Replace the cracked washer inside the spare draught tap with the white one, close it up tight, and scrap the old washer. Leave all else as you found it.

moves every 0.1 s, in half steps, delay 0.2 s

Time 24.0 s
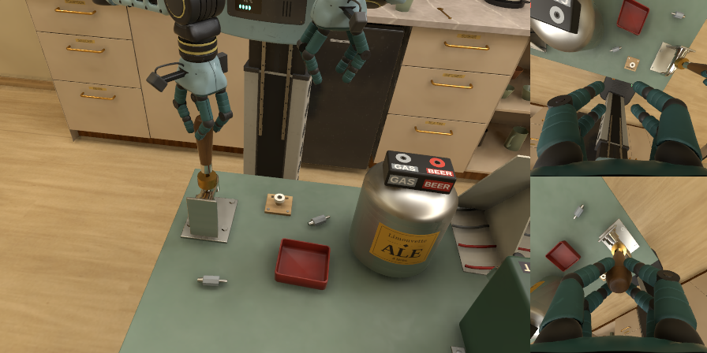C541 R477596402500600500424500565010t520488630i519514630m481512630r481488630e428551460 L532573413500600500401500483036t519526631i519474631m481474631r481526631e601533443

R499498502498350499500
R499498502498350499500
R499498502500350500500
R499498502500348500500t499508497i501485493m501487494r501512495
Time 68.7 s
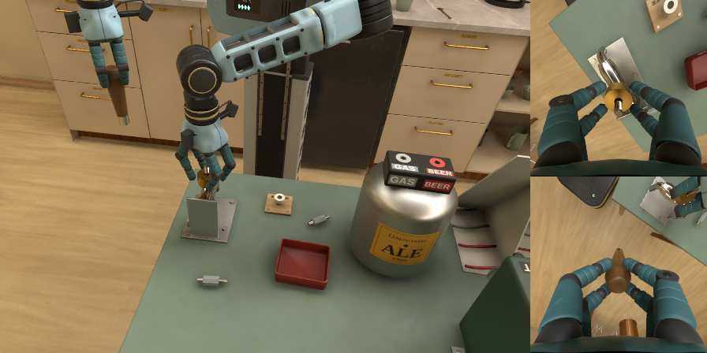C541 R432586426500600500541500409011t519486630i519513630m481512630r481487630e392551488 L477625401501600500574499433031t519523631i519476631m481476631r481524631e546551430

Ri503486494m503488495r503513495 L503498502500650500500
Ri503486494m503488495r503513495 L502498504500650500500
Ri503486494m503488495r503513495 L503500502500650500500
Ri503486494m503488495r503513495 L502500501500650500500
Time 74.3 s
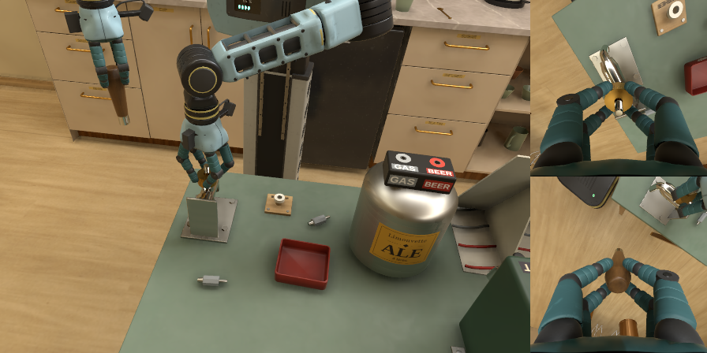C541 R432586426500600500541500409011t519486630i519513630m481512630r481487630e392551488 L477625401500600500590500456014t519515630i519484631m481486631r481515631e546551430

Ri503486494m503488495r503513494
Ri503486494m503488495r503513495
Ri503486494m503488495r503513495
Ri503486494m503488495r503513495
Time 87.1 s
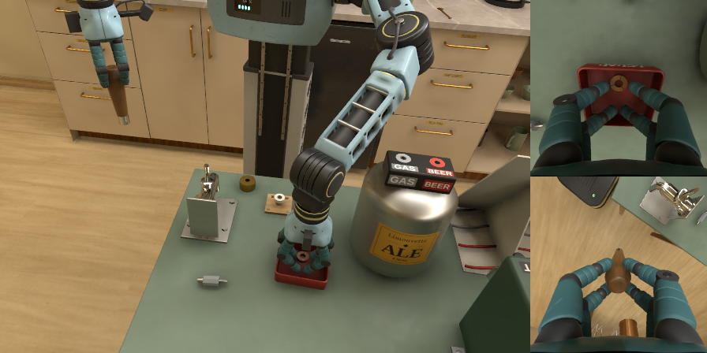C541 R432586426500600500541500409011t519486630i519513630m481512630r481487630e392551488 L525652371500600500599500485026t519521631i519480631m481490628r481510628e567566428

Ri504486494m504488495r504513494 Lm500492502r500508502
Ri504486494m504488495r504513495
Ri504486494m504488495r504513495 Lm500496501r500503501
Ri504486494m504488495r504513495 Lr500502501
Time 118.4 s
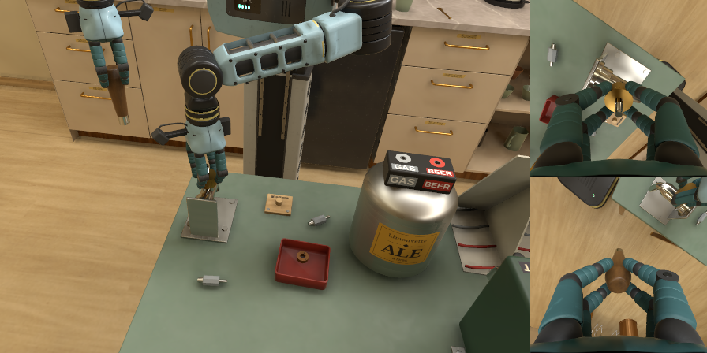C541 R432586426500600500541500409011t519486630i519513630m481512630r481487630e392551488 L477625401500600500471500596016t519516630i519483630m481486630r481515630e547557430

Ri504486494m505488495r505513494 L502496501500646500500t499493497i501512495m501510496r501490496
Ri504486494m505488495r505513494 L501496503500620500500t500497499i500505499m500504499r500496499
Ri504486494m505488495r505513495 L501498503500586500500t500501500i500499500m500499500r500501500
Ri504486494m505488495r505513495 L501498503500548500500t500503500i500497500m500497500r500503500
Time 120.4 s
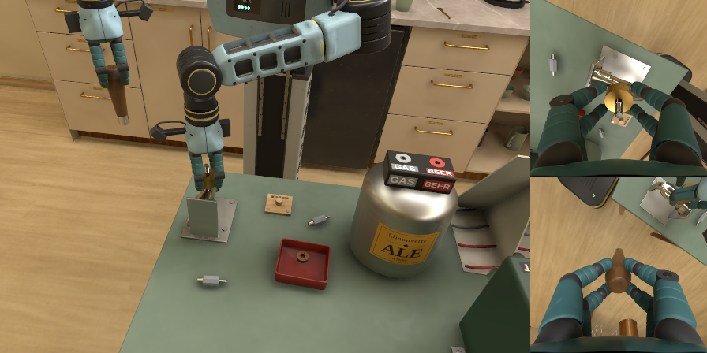C541 R432586426500600500541500409011t519486630i519513630m481512630r481487630e392551488 L477625401500600500464500593031t518524631i519477631m481476631r481524631e547556430

Ri504486494m505488495r505513495 L503498502500350500500
Ri504486494m505488495r505513495 L502500501500350500500
Ri504486494m505488495r505513494 L502500501500350500500
Ri504486494m505488495r505513494 L502500501500350500500
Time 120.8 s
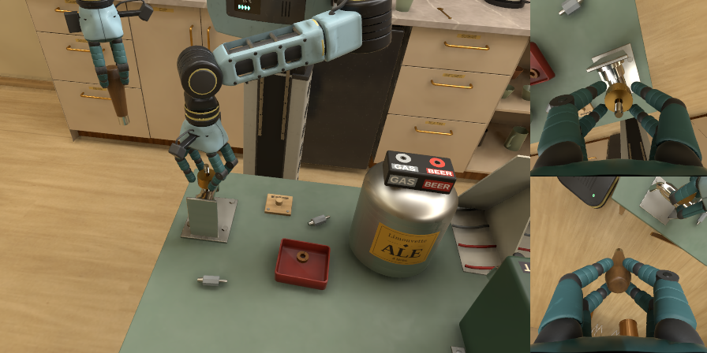C541 R432586426500600500541500409011t519486630i519513630m481512630r481487630e392551488 L477625401500600500407500536031t518524631i519477631m481476631r481524631e547556430

Ri504486494m505488495r505513494 L503498502500350500500e495490501
Ri504486494m505488495r505513494 L502498504500350500500
Ri504486494m505488495r505513494 L502498504500350500500
Ri504486494m505488495r505513495 L503498502500348500500
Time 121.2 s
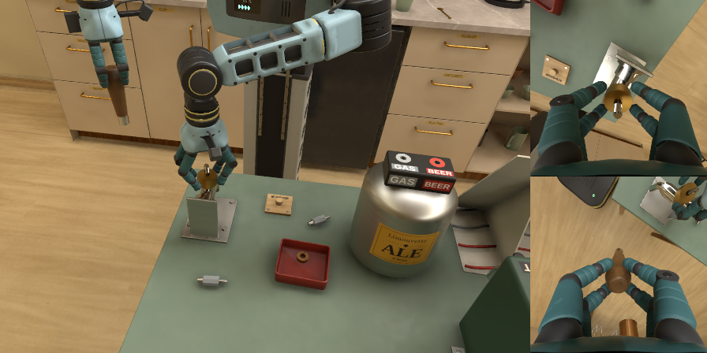C541 R432586426500600500541500409011t519486630i519513630m481512630r481487630e392551488 L477625401500600500411500455031t518524631i519477631m481476631r481524631e547555430

Ri504486494m505488495r505513495 L502498501500348500500
Ri504486494m505488495r505513495 L502498501500350500500
Ri504486494m505488495r505513494 L503498502500350500500
Ri504486494m505488495r505513494 L503498502500350500500
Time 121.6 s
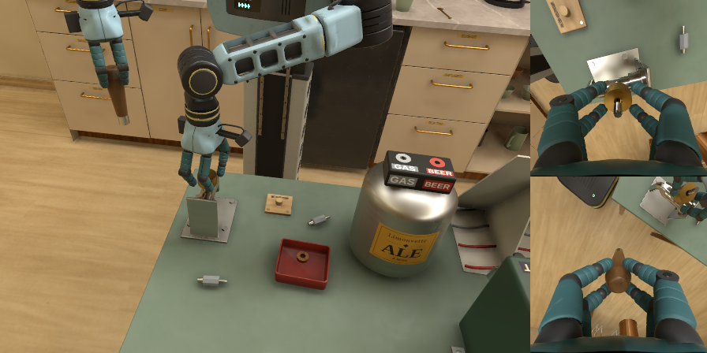C541 R432586426500600500541500409011t519486630i519513630m481512630r481487630e392551488 L477625401500600500474500403031t518524631i519477631m481476631r481524631e547554430

Ri504486494m505488495r505513494 L503500502500350500500
Ri504486494m505488495r505513494 L502500504500364500500t500496500i500504500m500504500r500496500e489492503
Ri504486494m505488495r505513494 L503498502500396500500
Ri504486494m505488495r505513495 L503498502500432500500t500496500i500504500m500504500r500496500
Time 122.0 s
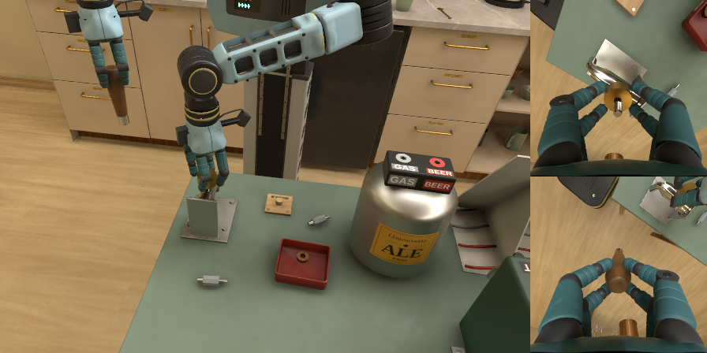C541 R432586426500600500541500409011t519486630i519513630m481512630r481487630e392551488 L477625401500600500555500416031t518524631i519477631m481476631r481524631e546553430

Ri504486494m505488495r505513495 L503498502500464500500t500496500i500504500m500504500r500496500
Ri504486494m505488495r505513495 Lt500496500i500504500m500504500r500496500
Ri504486494m505488495r505513494 L502498501500494500500t500496500i500504500m500504500r500496500
Ri504486494m505488495r505513494 Lt500501500i500499500m500504500r500496500
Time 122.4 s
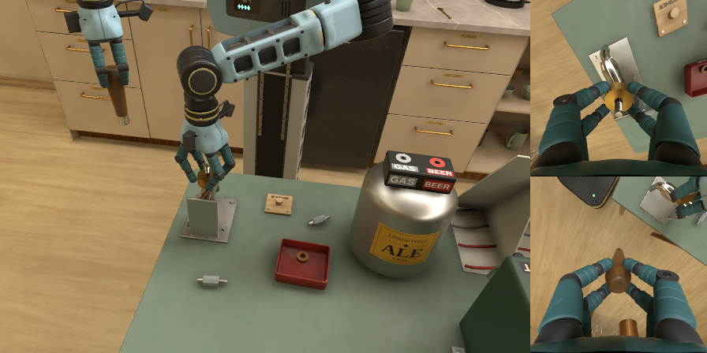C541 R432586426500600500541500409011t519486630i519513630m481512630r481487630e392551488 L477625401500600500587500450022t518519631i519481631m481480631r481519631e546551430

Ri504486494m505488495r505513494 Lm500499500r500496500
Ri504486494m505488495r505513494 L502498501500504500500t500496498i500506498m500505498r500496498
Ri504486494m505488495r505513494 L503498502500542500500t500491497i500512496m500510496r500492496
Ri504486494m505488495r505513495 L503498502500588500500i500513495m500511496r500491496
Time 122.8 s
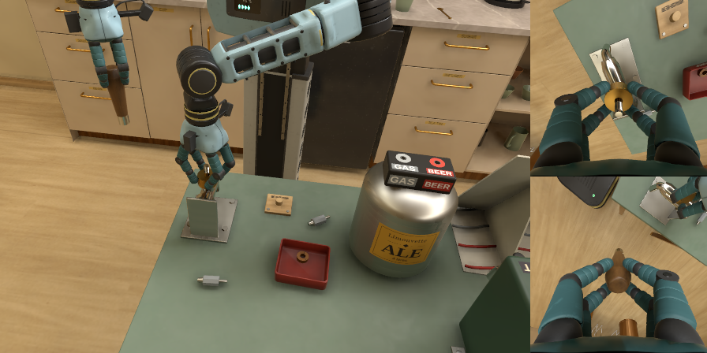C541 R432586426500600500541500409011t519486630i519513630m481512630r481487630e392551488 L477625401500600500588500453022t518519631i519481631m481482631r481516631e545551430

Ri504486494m505488495r505513495 L503498502500624500500t500492498i500513496m500510497r500490497
Ri504486494m505488495r505513495 L503498502500640500500t500492497i500514495m500511496r500489496
Ri504486494m505488495r505513494 L503498502500646500500t500491497i500515494m500513495r500488495
Ri504486494m505488495r505513494 L503498502500650500500i500516494r500487495
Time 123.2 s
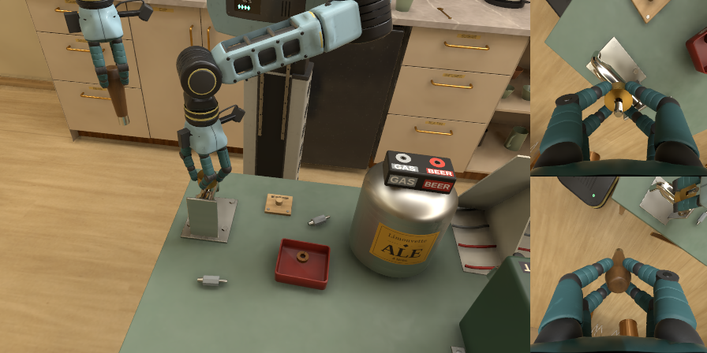C541 R432586426500600500541500409011t519486630i519513630m481512630r481487630e392551488 L477625401500600500557500418016t519516630i519483631m481485630r481514630e546552430

Ri504486494m505488495r505513494 L503498502500650500500m500513495
Ri504486494m505488495r505513494 L503498502500650500500
Ri504486494m505488495r505513494 L503498502500650500500
Ri504486494m505488495r505513494 L504498500500652500500
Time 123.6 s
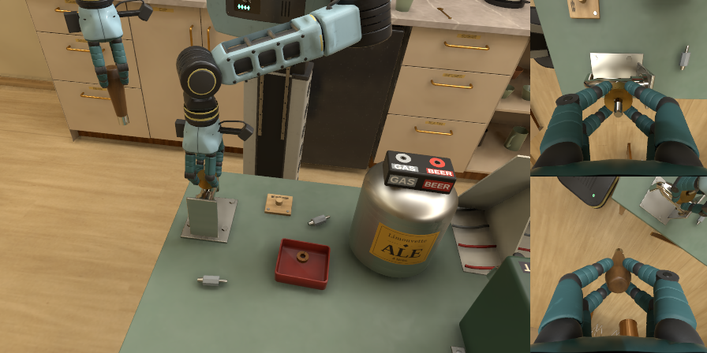C541 R432586426500600500541500409011t519486630i519513630m481512630r481487630e392551488 L477625401500600500478500402015t519515630i519484631m481485630r481514630e546554430

Ri504486494m505488495r505513495 L503496499500652500500
Ri504486494m505488495r505513495 L503496499500650500500
Ri504486494m505488495r505513495 L503496499499650502500
Ri504486494m505488495r505513494 L503496499499650502500
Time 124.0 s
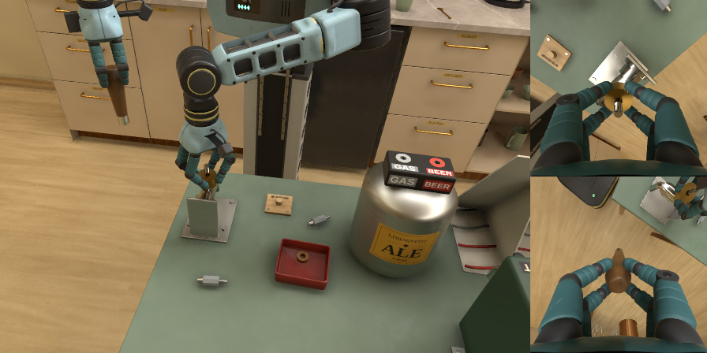C541 R432586426500600500541500409011t519486630i519513630m481512630r481487630e392551488 L477625401501600500413501451015t519515630i519484631m481485630r481514630e547555430

Ri504486494m505488495r505513494 L503496499502650501500
Ri504486494m505488495r505513494 L503496499500650500500
Ri504486494m505488495r505513494 L503496499500650500500
Ri504486494m505488495r505513494 L503496499499652502500e497498498
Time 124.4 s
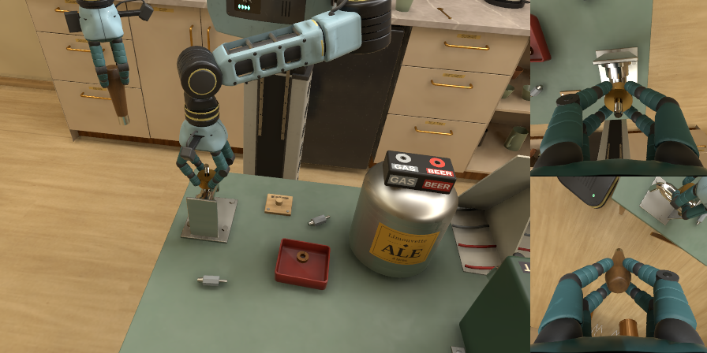C541 R432586426500600500541500409011t519486630i519513630m481512630r481487630e392551488 L477625401500600500405500532015t519515630i519484631m481485630r481514630e547556430

Ri504486494m505488495r505513495 L501496498499652502500
Ri504486494m505488495r505513495 L500496500500650500500
Ri504486494m505488495r505513495 L500496500500650500500
Ri504486494m505488495r505513494 L500496500500650500500
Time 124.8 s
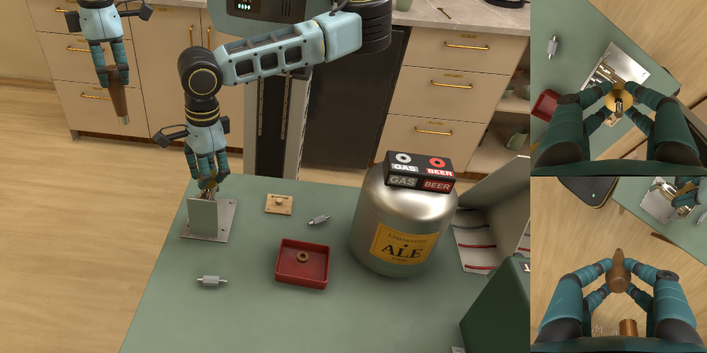C541 R432586426500600500541500409011t519486630i519513630m481512630r481487630e392551488 L477625401500600500460500592015t519515630i519484630m481485630r481515630e547557430

Ri504486494m505488495r505513494 L502496501502650501500
Ri504486494m505488495r505513494 L502496501500648500500t499493497i501512495m501510496r501489495
Ri504486494m505488495r505513494 L502498501500620500500t500497499i500505498m500504498r500496498
Ri504486494m505488495r505513494 L501498503500588500500t500501500i500499500m500499500r500501500
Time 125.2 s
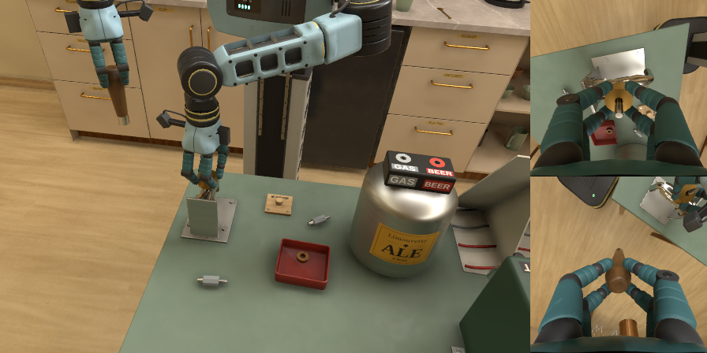C541 R432586426500600500541500409011t519486630i519513630m481512630r481487630e392551488 L477626401500600500541500591015t519516630i519484630m481486630r481515630e547557430

Ri504486494m505488495r505513495 L501498503500550500500t500503500i500497500m500497500r500503500
Ri504486494m505488495r505513495 Lt500505500i500495500m500495500r500504500
Ri504486494m505488495r505513495 Lt499506500i500494500m500493500r500506500
Ri504486494m505488495r505513494 Lm500493500r500507500
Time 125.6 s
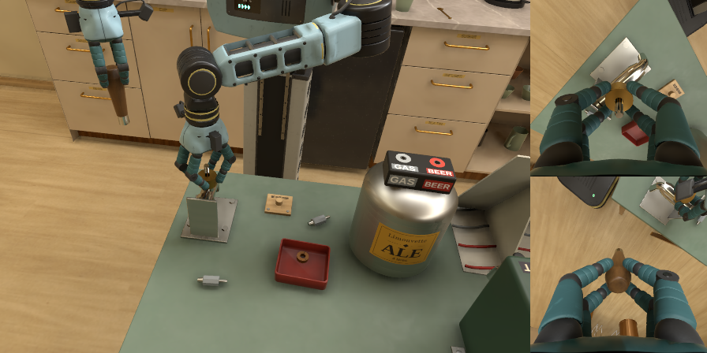C541 R432586426500600500541500409011t519486630i519513630m481512630r481487630e392551488 L477625401500600500578500562020t519518630i519482631m481483630r481518631e547558430

Ri504486494m505488495r505513494 Lr500504500
Ri504486494m505488495r505513494 Lm500498500
Ri504486494m505488495r505513494 L503498502500480500500t500500501m500500501
Ri504486494m505488495r505513494 L503498502500436500500m500500501
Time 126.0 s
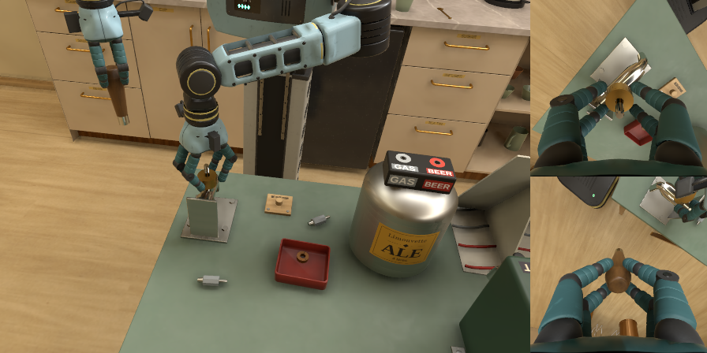C541 R432586426500600500541500409011t519486630i519513630m481512630r481487630e392551488 L477625401500600500580500560030t519523630i519477631m481476630r481524631e547558430

Ri504486494m505488495r505513495 L503498502499394502500
Ri504486494m505488495r505513495 L503500502499366502500
Ri504486494m505488495r505513495 L503500502499356502500
Ri504486494m505488495r505513494 L503500502500352500500
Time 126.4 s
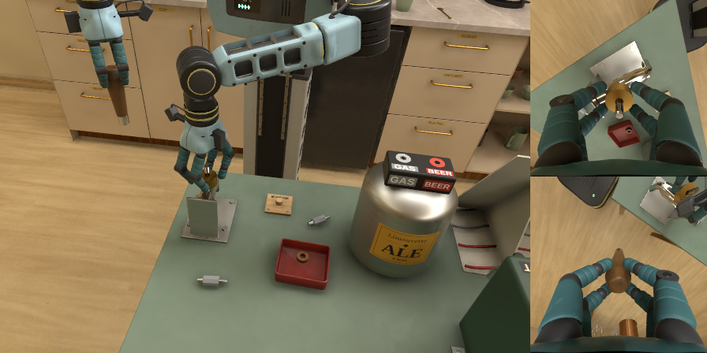C541 R432586426500600500541500409011t519486630i519513630m481512630r481487630e392551488 L477625401500600500553500585031t519523631i519476631m481476631r481524631e547558430

Ri504486494m505488495r505513494 L503498502500350500500
Ri504486494m505488495r505513494 L502498501500350500500e495492501
Ri504486494m505488495r505513494 L502498501500350500500
Ri504486494m505488495r505513494 L502498501499350502500
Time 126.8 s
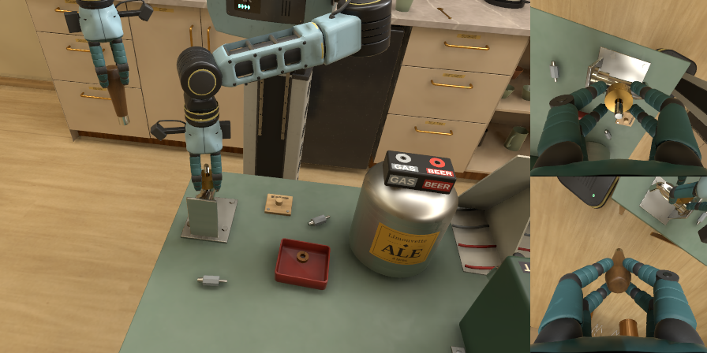C541 R432586426500600500541500409011t519486630i519513630m481512630r481487630e392551488 L477626401500600500474500596031t519523631i519476631m481476631r481524631e547557430

Ri504486494m505488495r505513494 L503498502500350500500
Ri504486494m505488495r505513495 L503498502500350500500
Ri504486494m505488495r505513495 L503498502500350500500
Ri504486494m505488495r505513495 L503498502500348500500
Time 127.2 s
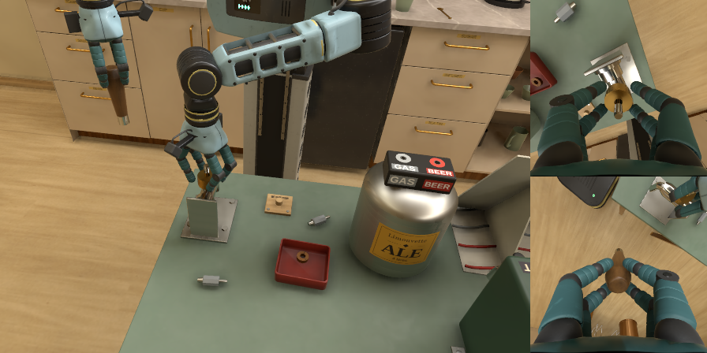C541 R432586426500600500541500409011t519486630i519513630m481512630r481487630e392551488 L477626401500600500411500545031t519523631i519476631m481476631r481524631e547556430

Ri504486494m505488495r505513494 L503498502500350500500
Ri504486494m505488495r505513494 L503500502500350500500
Ri504486494m505488495r505513494 L502500504500350500500
Ri504486494m505488495r505513494 L501500503500350500500
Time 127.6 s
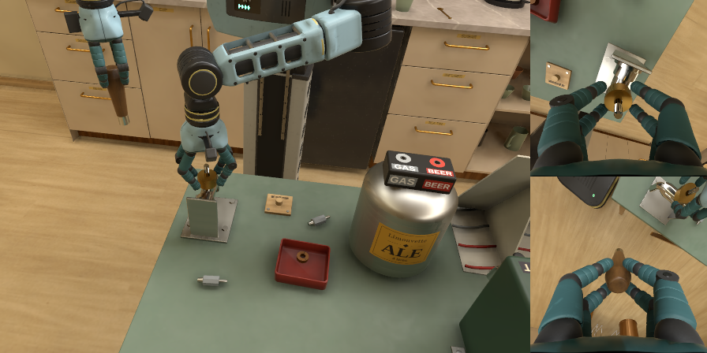C541 R432586426500600500541500409011t519486630i519513630m481512630r481487630e392551488 L477625401500600500407500464031t519523631i519476631m481476631r481524631e547555430

Ri504486494m505488495r505513494 L502498501500350500500e492492502
Ri504486494m504488495r505513495 L503498502500350500500
Ri504486494m504488495r505513495 L503498502500350500500
Ri504486494m504488495r505513495 L503498502500350500500
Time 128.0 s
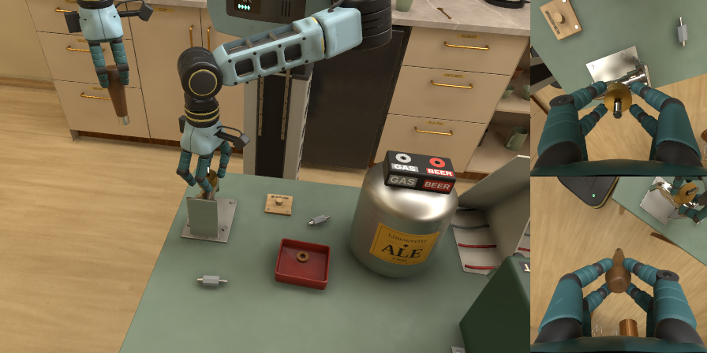C541 R432586426500600500541500409011t519486630i519513630m481512630r481487630e392551488 L477626401500600500465500407031t519523631i519476631m481476631r481524631e547555430

Ri504486494m505488495r505513494 L503498502500350500500
Ri504486494m505488495r505513494 L502498501500348500500
Ri504486494m505488495r505513494 L503500502500368500500t500494500i500504501m500505500r500496501
Ri504486494m504488495r505513494 L503504502500406500500
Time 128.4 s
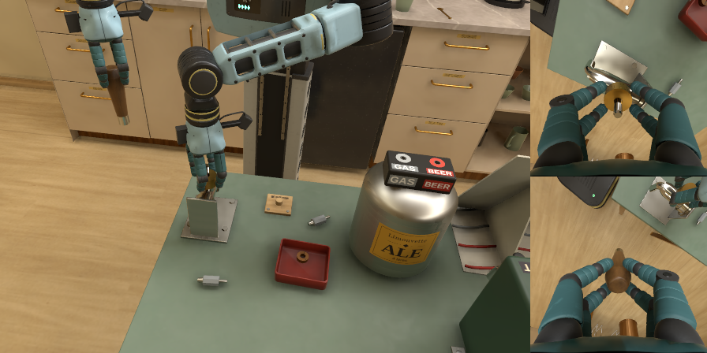C541 R432586426500600500541500409011t519486630i519513630m481512630r481487630e392551488 L477625401500600500546500411031t519523631i519476631m481476631r481524631e546553430

Ri504486494m504488495r505513494 L503506502500444500500t500494500i500505500m500505500r500496500
Ri504486494m504488495r505513495 Lt500494500i500506500m500505500r500495500
Ri504486494m504488495r505513495 Lt500499500i500506500m500505500r500494500
Ri504486494m504488495r505513495 Lt500500499i500501500m500503500
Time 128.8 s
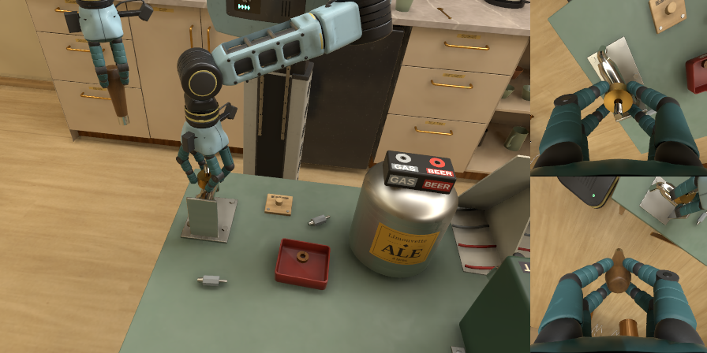C541 R432586426500600500541500409011t519486630i519513630m481512630r481487630e392551488 L477626401500600500584500445021t519518632i519480631m481481631r481520631e546553430

Ri504486494m504488495r505513494 Lt500498499i500502499m500502499r500499500
Ri504486494m504488495r505513494 Lt500485495i500519493m500518493r500483493
Ri504486494m504488495r505513494 Lt500476489i500533482m500531483r500469483
Ri504486494m504488495r505513494 Lt500475487i500536479m500534480r500466479
Ri504486494m504488495r505513494 L502498501500520500500t499475486i500537476m500534478r500466478
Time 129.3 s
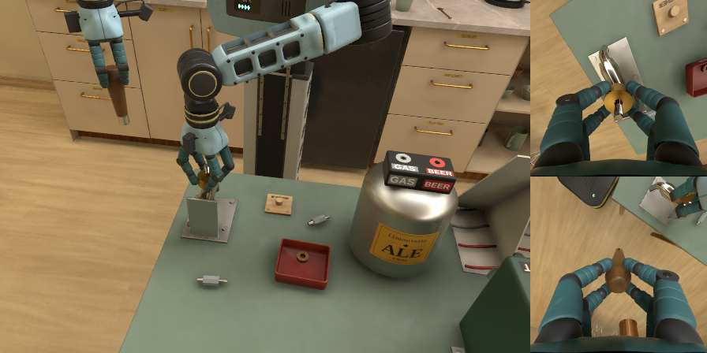C541 R432586426500600500541500409011t519486630i519513630m481512630r481487630e392551488 L477626401500600500585500447017t519516631i519483631m481484631r481516631e546553430

Ri504486494m504488495r505513494 L502498501500562500500t499479489i500534479m500530482r500470482
Ri504486494m504488495r505513495 L503496502500600500500
Ri504486494m504488495r505513495 L503496502500626500500t498478489i500536478m500531481r500469481
Ri504486494m504488495r505513495 L503496502500636500500t498475486i500539474m500535476r500465476
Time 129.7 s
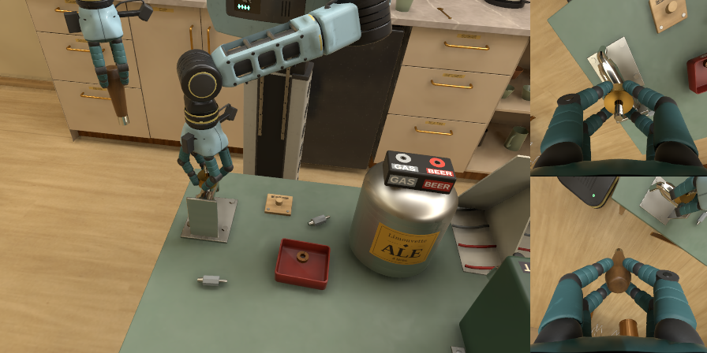C541 R432586426500600500541500409011t519486630i519513630m481512630r481487630e392551488 L477627401500600500579500438011t520512630i519485631m481488630r481513630e546553430

Ri504486494m504488495r505513494 L503496502500640500500t498472483i500542469m500538471r500462471
Ri504486494m504488495r505513494 L503496502500642500500t498471482i500543467m500539469r500461469
Ri504486494m504488495r505513494 L504496500499642502500r500461470
Ri504486494m504488495r505513494 L504496500499642502500e496500500
